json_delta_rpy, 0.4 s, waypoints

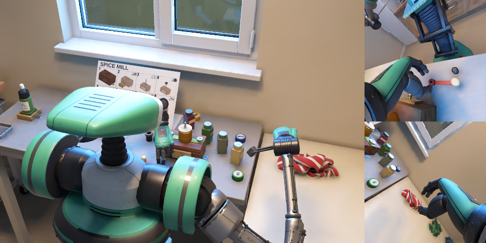R 430 -420 251, 41 -20 -89, 89 29 35, 33, tips 15 23 124, 24 71 125, 6 71 125, -10 40 66, -21 39 60. L 484 54 52, 0 1 -100, 89 45 0, 36, tips 15 -21 124, 24 -72 125, 6 -72 125, -10 -40 66, -21 -39 60. Base. Camera -641 -399 1064, 79 25 -57, 30 -95 0

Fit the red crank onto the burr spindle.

{"right": {"position": {"x": -0.1, "y": 0.1, "z": 0.2}, "thumb": {"thumb_x": 0.1, "thumb_y": 0.1, "thumb_z": 0.0}, "index": {"index_x": 0.1, "index_y": 0.7, "index_z": 0.0}, "middle": {"middle_x": 0.0, "middle_y": -0.1, "middle_z": 0.0}, "ring": {"ring_x": 0.0, "ring_y": 0.1, "ring_z": 0.0}, "little": {"little_x": 0.2, "little_y": 0.0, "little_z": 0.0}}, "left": {"position": {"x": 3.7, "y": -1.9, "z": -40.6}, "rotation": {"roll": -0.2, "pitch": 0.0, "yaw": 0.6}, "thumb": {"thumb_x": 0.1, "thumb_y": 0.2, "thumb_z": 0.0}, "index": {"index_x": 0.4, "index_y": 0.0, "index_z": 0.1}, "middle": {"middle_x": 0.0, "middle_y": -0.2, "middle_z": 0.4}, "ring": {"ring_x": 0.0, "ring_y": 0.0, "ring_z": 0.2}, "little": {"little_x": 0.3, "little_y": -0.4, "little_z": -0.3}}}
